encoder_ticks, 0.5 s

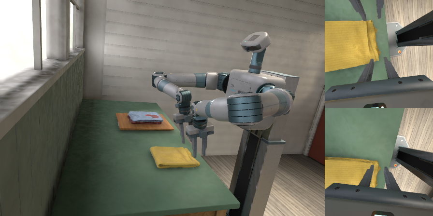R joints 83 26 -97 130 -91 78 14, 365 -42 73, -20 10 -97, -98 0 21, 39. L joints 96 36 -112 135 92 -66 5, 365 119 73, -21 -11 -97, -98 1 21, 38. Torso joints 687. Base. Camera 897 1047 590, -30 -91 -28, -95 27 12
2997,2349,947,3527,1016,2935,2202,39,3137,2463,775,3582,3089,1298,2107,38,687,0,0,2048

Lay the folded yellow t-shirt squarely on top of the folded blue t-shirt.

2949,2347,909,3505,947,2914,2190,39,3081,2454,740,3558,3014,1321,2111,38,733,0,0,2048
